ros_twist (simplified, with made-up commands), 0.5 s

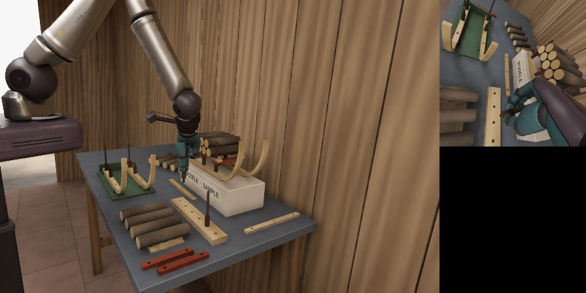R 383 -238 179, -4 -6 -100, 71 70 -7, 7, tips 15 35 124, 24 56 125, 6 58 125, -10 41 57, -21 41 51. Base. Camera -191 -846 465, 76 61 -24, 63 -77 4

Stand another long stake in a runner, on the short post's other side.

twist: {linear: {x: -0.034, y: 0.238, z: 0.046}, angular: {x: 0.01, y: -0.01, z: 0.61}}
gripper: {position: 0.000}
thumb: {thumb_x: 0.000, thumb_y: 0.000, thumb_z: 0.000}
index: {index_x: 0.000, index_y: 0.000, index_z: 0.000}
middle: {middle_x: 0.000, middle_y: 0.000, middle_z: 0.000}
ring: {ring_x: 0.000, ring_y: 0.000, ring_z: 0.000}
little: {little_x: -0.001, little_y: 0.003, little_z: -0.001}
cmd_vel: {linear: {x: 0.000, y: 0.000}, angular: {z: 0.000}}
